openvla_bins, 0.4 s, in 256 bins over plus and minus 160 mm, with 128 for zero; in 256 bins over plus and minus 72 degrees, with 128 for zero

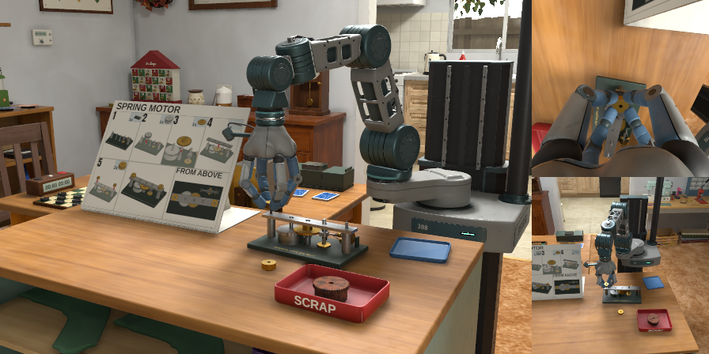R 10 49 1248, 1 97 23, 93 -9 35, 22, tips 0 -19 156, 20 0 157, 0 22 157, -21 0 157. Base. Camera 423, -1 -97 -23

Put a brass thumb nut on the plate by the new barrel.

128 131 129 128 128 128 11 128 128 128 128 128 128 128 128 128 128 128 128 128 128 128
